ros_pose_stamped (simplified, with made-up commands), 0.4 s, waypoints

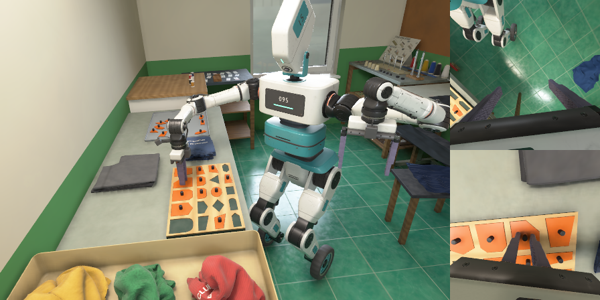R 567 -229 810, 0 0 -100, -80 -59 0, 27. L 320 430 1015, 0 0 -100, -35 94 0, 128. Base. Camera 1216 702 1529, -62 -63 -46, -70 72 -4
right_pose: {position: {x: 0.5669, y: -0.2287, z: 0.8098}, orientation: {x: 0.893, y: -0.451, z: 0.000, w: 0.000}}
right_gripper: {position: 0.0266}
left_pose: {position: {x: 0.3200, y: 0.4297, z: 1.0148}, orientation: {x: -0.180, y: 0.984, z: 0.001, w: 0.000}}
left_gripper: {position: 0.1280}
base: {forward: 0.0000, left: 0.0000, turn_left: 0.000}

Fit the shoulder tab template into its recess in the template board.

right_pose: {position: {x: 0.5581, y: -0.2370, z: 0.8365}, orientation: {x: 0.895, y: -0.446, z: 0.000, w: 0.000}}
